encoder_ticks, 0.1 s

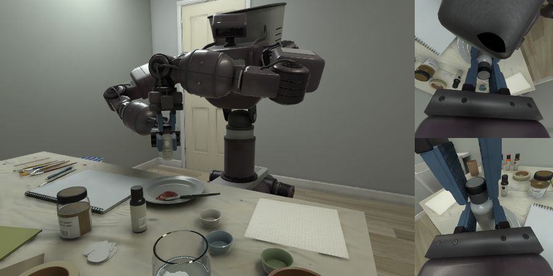R joints 69 46 -82 111 -41 -39 -73, 614 29 147, 69 72 -10, 72 -69 0, 33. L joints 81 37 -57 99 74 -100 123, 614 29 201, 0 0 -100, -76 65 0, 24. Torso joints 185. Camera 1169 529 318, -83 -53 -20, -54 84 -1
2834,2568,1111,3311,1582,1607,1213,33,2973,2471,1394,3176,2893,914,3453,24,185

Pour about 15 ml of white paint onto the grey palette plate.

2833,2553,1109,3321,1615,1538,1181,25,2962,2465,1411,3179,2880,903,3723,0,185
